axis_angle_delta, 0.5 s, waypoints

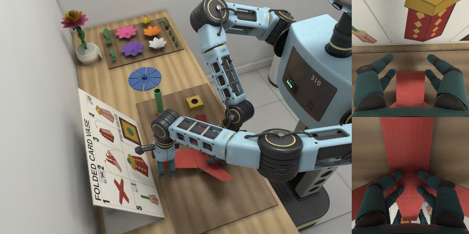R 403 -11 38, 38 -1 -93, 4 100 1, 28, tips 18 -22 131, 19 22 131, -19 22 131, -19 -22 131. L 583 -21 65, 17 -1 -99, -4 -100 0, 67, tips 19 41 131, 19 -42 131, -19 -41 131, -19 41 131. Base. Camera 622 430 882, -14 -60 -78, -95 31 -7

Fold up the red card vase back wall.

right position: 0.1 -0.1 -0.2; rotation: -0.92 -0.35 0.14 0.2; gripper: 2.8; thumb: 0.0 0.1 0.0; index: 0.0 0.1 0.0; middle: 0.0 0.0 0.0; ring: 0.0 0.0 0.0
left position: -0.1 -0.1 -0.5; gripper: 4.1; thumb: 0.0 -1.5 0.0; index: 0.0 1.3 0.0; middle: 0.0 1.4 0.0; ring: 0.0 -1.4 0.0
base: 0.0 0.0 0.0
